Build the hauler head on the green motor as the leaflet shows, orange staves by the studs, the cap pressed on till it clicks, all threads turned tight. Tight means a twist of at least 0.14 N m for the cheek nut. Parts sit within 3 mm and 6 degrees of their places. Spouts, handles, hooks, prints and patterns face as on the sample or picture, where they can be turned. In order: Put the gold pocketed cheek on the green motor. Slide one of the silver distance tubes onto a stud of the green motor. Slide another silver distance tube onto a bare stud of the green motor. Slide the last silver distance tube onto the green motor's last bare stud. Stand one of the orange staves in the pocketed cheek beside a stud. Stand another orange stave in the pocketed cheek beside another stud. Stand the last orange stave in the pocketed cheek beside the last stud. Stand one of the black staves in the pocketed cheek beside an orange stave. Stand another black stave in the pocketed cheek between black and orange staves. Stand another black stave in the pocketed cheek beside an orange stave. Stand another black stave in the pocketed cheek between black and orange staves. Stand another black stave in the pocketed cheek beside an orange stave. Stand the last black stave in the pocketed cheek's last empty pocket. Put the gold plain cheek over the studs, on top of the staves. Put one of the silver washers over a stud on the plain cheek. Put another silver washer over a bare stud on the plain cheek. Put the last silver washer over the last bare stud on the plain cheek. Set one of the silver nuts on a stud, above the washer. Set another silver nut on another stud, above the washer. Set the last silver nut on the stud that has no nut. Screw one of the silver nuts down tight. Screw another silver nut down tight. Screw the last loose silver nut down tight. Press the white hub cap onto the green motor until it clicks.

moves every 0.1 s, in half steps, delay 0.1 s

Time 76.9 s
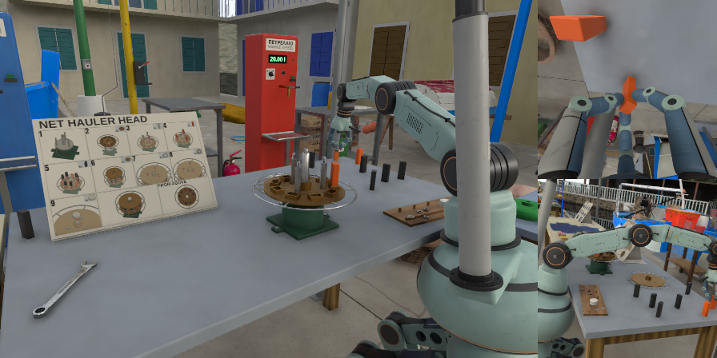C518 R576579627494597524401498484019t500486643i517506645m482507645e600518529

R497484493500494500500
R490478476500488500500
R481468456500480500500
R471464430500472500500m511499496
R462470410497466499500
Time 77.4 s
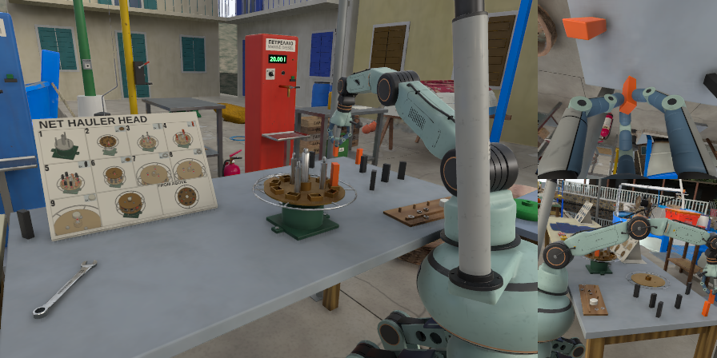C518 R573572622492597523403498475019t500486643i517506645m482507645e599508524

R459474402497464499500
R456476401497464499500
R458476400497464499500
R458478400497464499500i489498495m510498496
R458478400497464499500
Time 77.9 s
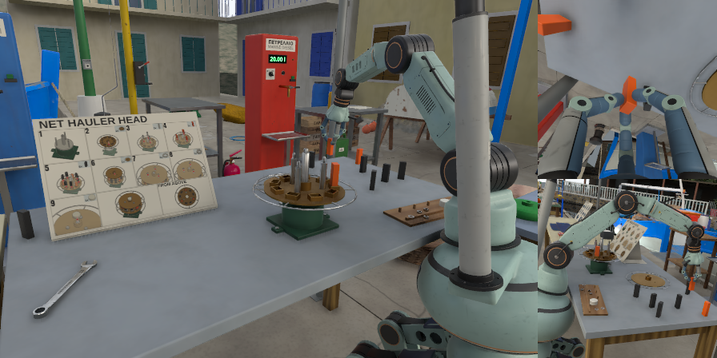C518 R563565596486597519417499445019t500486643i518506645m482507645e597484504

R460478404498464501500
R458478405498464501500
R457476403497464499500
R457476403497464499500
R457478403497464499500
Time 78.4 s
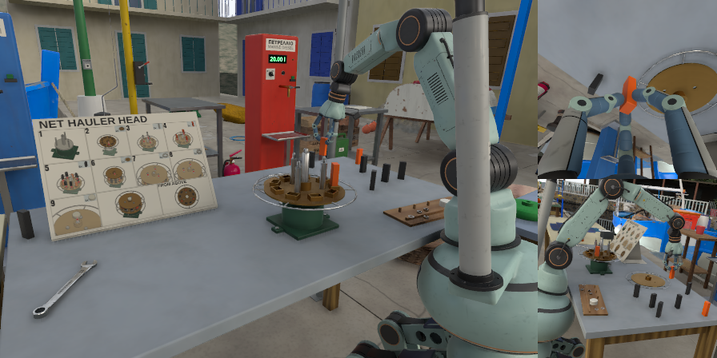C518 R551559569481597513440499420019t500486643i517506645m482507645e597472486

R457478403497464499500
R456476401497464499500
R456476401497464499500
R458478405497464499500
R458478405498464501500
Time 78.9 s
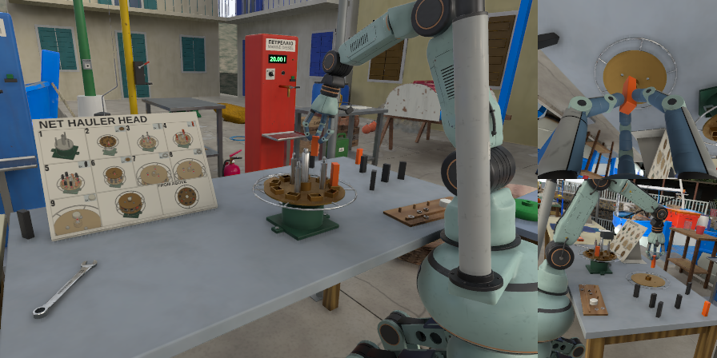C518 R540553541479598505471499404019t500486643i517506645m482507645e600464471

R457478403498464501500
R457478403497464499500
R457478403497464499500
R457478403497464499500
R456478401497464499500
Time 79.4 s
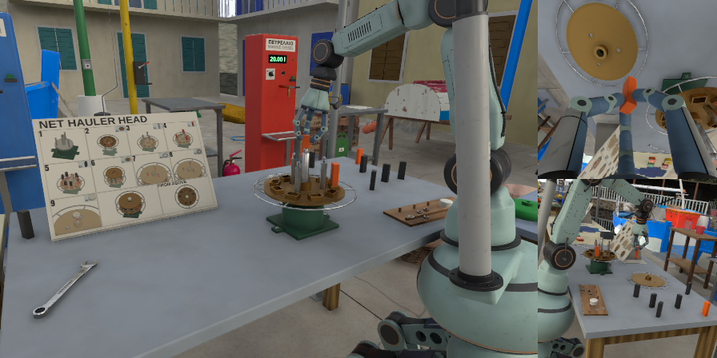C518 R528547514480598498505499400019t500486643i517506645m482507645e604461462

R454476402498464501500
R457478403498464501500
R459486409497466499500
R461496412497468499500
R469508437498476501500
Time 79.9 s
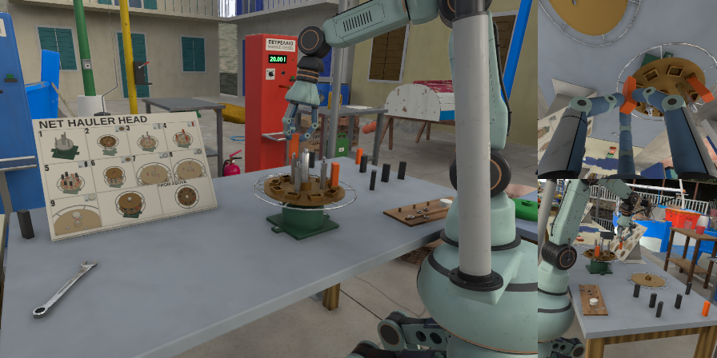C518 R517542487483598491538498408019t500486643i517506645m482507645e605460459

R482518462498482501500
R491524480498488501500
R495524489498492501500
R498520496498494501500
R497516499500494500500
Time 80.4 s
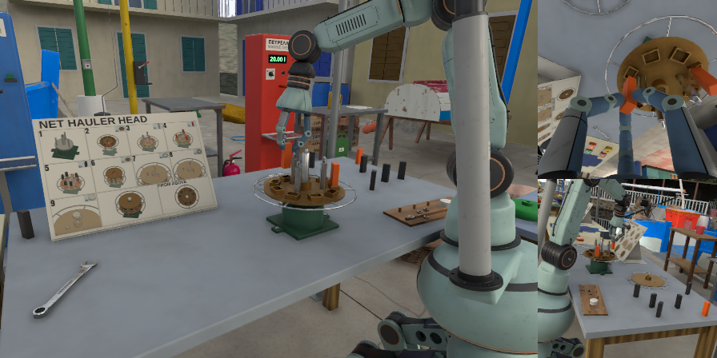C518 R513546476485598487553497415019t500486643i517506645m482507645e602461460

R500510500
R500504500
hold
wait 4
R500502500
R501506502
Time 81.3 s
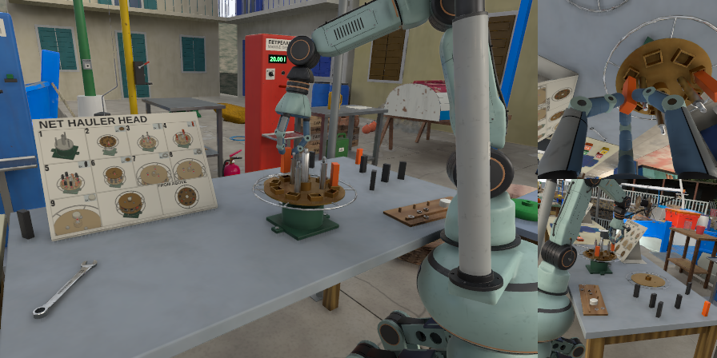C518 R513549476485598487555497416019t500486643i517506645m482507645e601462460

R503508503499502498500i488499495
R503508503
R502508504
R502508504498502501500m511499496
R501508502i489498495
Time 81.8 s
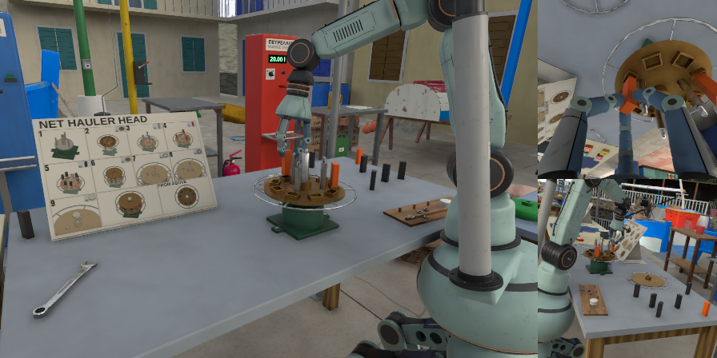C518 R513551476486598487554497416019t500486643i517506645m481507645e600462461

R501510502
R501512502
R500510500
R500510500
R500510500
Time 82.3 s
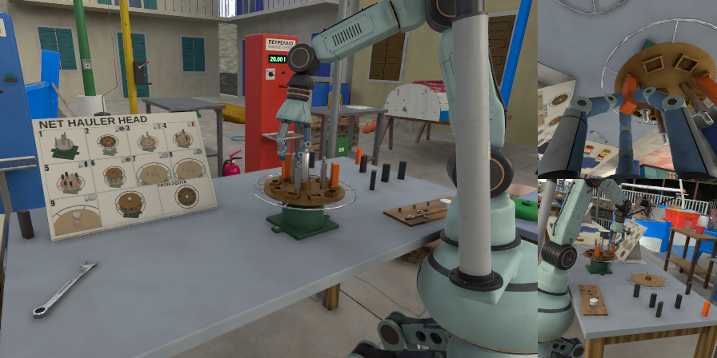C518 R513553477485598486553496415019t500486643i517506645m482507645e599462461

R500508500i494499498m505499498
Ri499500500m501500500
Rt500498500i502501500m498501500
Rt500497500
hold
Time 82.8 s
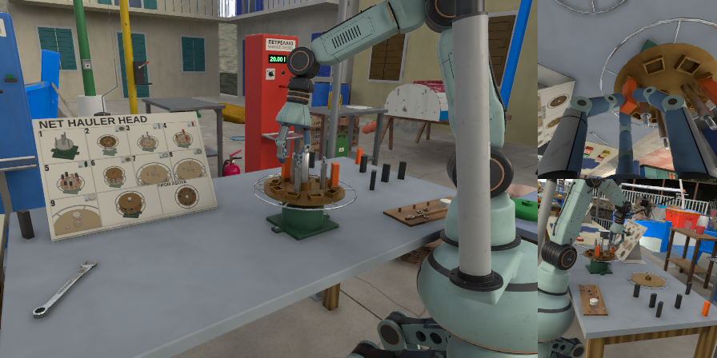C518 R513555477485598486553496415021t500486643i519507646m480507645e599462461

Rt500499500
hold
hold
R500486500
R500474500t500494501i504503500m496503500
R501472502t500491502i504505501m496505501
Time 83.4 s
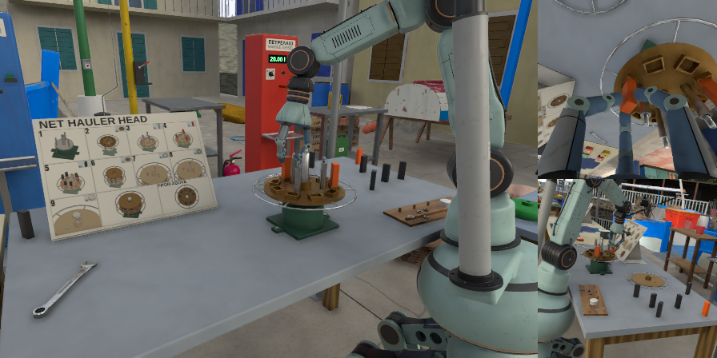C518 R513554477485598486553496415024t500484643i520507645m479508645e599462461

R503476503501502497500t500491502i504505501m497505501
R505480507501504497500t500494502i502504501
R508484514500504500500m500502501
R523486538499508498500t500498501
R540488564501512497500
